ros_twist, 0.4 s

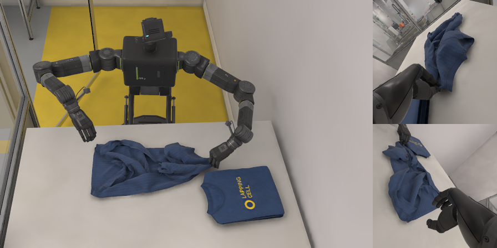R 505 -279 951, 9 8 -99, 73 67 12, 40, tips 15 19 125, 21 74 125, 4 74 125, -13 75 122, -28 77 109. L 573 327 834, 5 -13 -99, -40 90 -14, 0, tips 14 -45 124, 22 -51 126, 5 -48 124, -13 -47 122, -28 -49 109. Base. Camera 1716 25 2465, -65 8 -76, 4 100 8

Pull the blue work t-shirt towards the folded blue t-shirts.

right_twist: {linear: {x: -0.037, y: 0.209, z: -0.016}, angular: {x: -0.02, y: 0.03, z: -0.08}}
right_gripper: {position: 0.040}
right_thumb: {thumb_x: 0.000, thumb_y: 0.000, thumb_z: 0.000}
right_index: {index_x: 0.000, index_y: 0.000, index_z: 0.000}
right_middle: {middle_x: 0.000, middle_y: 0.000, middle_z: 0.000}
right_ring: {ring_x: 0.000, ring_y: 0.000, ring_z: 0.000}
right_little: {little_x: 0.000, little_y: 0.000, little_z: 0.000}
left_twist: {linear: {x: 0.000, y: 0.001, z: 0.000}, angular: {x: 0.00, y: 0.00, z: 0.00}}
left_gripper: {position: 0.000}
left_thumb: {thumb_x: 0.000, thumb_y: 0.000, thumb_z: 0.000}
left_index: {index_x: 0.000, index_y: 0.000, index_z: 0.000}
left_middle: {middle_x: 0.000, middle_y: 0.000, middle_z: 0.000}
left_ring: {ring_x: 0.000, ring_y: 0.000, ring_z: 0.000}
left_little: {little_x: 0.000, little_y: 0.000, little_z: 0.000}
cmd_vel: {linear: {x: 0.000, y: 0.000}, angular: {z: 0.000}}
